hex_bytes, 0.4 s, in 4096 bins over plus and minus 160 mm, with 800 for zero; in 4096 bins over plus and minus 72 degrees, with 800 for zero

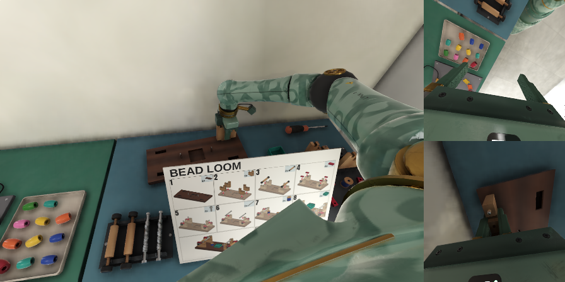R 59 573 507, 0 100 0, 24 0 -97, 16. L -421 303 26, 3 100 -6, 37 -6 -93, 110. Base. Head -31 50. Camera 613, 0 77 64, 100 0 0

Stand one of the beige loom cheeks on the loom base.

7FA7FA8CB800800800FFC800800800800800800000800800800800800
